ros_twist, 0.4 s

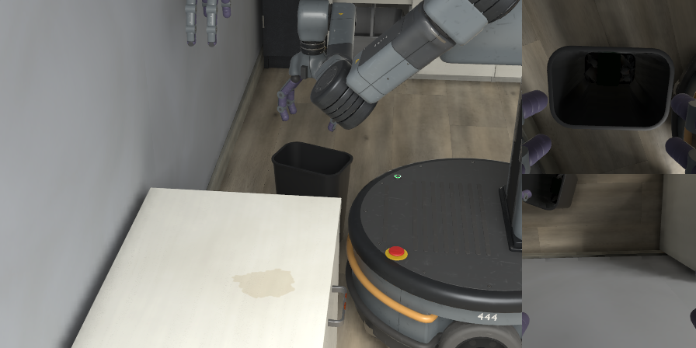R 614 -56 683, 0 0 -100, 0 100 0, 151, tips 22 -87 176, 22 87 176, -22 87 176, -22 -87 176. L 408 -263 368, 0 0 -100, -94 35 0, 109, tips 22 64 176, 22 -64 176, -22 -64 176, -22 64 176. Camera 229 1717 1341, 14 -86 -50, -99 -14 -2

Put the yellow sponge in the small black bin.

finished: true
